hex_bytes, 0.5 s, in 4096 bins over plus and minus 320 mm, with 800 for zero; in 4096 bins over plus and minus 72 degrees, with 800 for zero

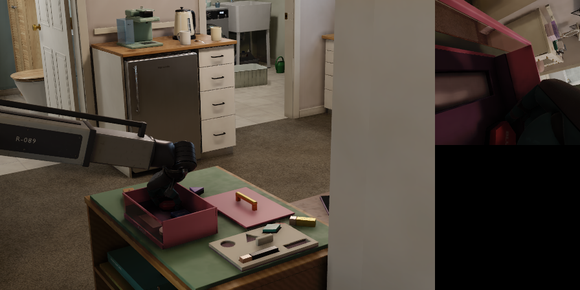R -170 711 1675, 20 90 39, -88 -2 48, 30, tips 15 12 122, 16 81 123, 7 32 70, -8 28 65, -17 31 57. Base. Camera 1554, -1 30 95, 100 3 0

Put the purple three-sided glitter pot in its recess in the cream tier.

7DC7F97AC800800800A837FD8078008008008007F981A8527F78138397FE7FC832800800800
